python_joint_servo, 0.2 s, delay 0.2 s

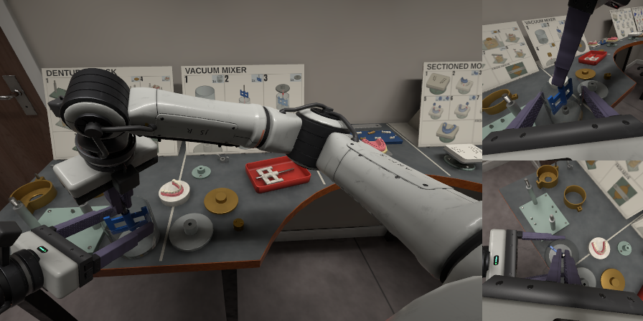R joints 83 15 -71 95 -115 94 53, 530 9 126, 38 14 -92, 36 -93 1, 7. L joints 67 50 -88 112 -131 15 23, 530 9 76, 50 -78 -37, -84 -54 0, 95. Torso joints 332. Base. Head -30 37. Camera 145 -44 465, 69 -40 -60, -50 -86 0
right.servo_j([1.449, 0.261, -1.243, 1.655, -2.015, 1.642, 0.929])
right.gripper.move(0.007)
left.servo_j([1.176, 0.868, -1.532, 1.947, -2.289, 0.255, 0.406])
left.gripper.move(0.095)
torso.move(0.332)
base.move(0.000, 0.000, 0.000)
head.move(-0.527, 0.645)

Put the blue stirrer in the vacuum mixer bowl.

right.servo_j([1.415, 0.269, -1.267, 1.663, -2.045, 1.610, 0.935])
right.gripper.move(0.000)
left.gripper.move(0.085)
